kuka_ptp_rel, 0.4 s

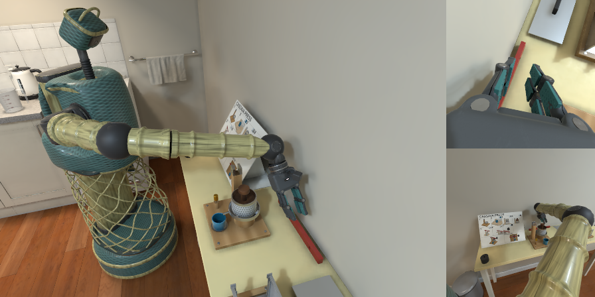R joints 104 16 64 60 79 67 92, 1076 -131 126, 50 -26 -83, -65 -74 -16, 32. Torso joints 539. Camera 1162 -769 767, -41 74 -53, 89 45 -4

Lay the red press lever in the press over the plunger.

PTP_REL {A1 -3.31, A2 -3.48, A3 -0.07, A4 -7.57, A5 0.45, A6 -0.23, A7 2.81}
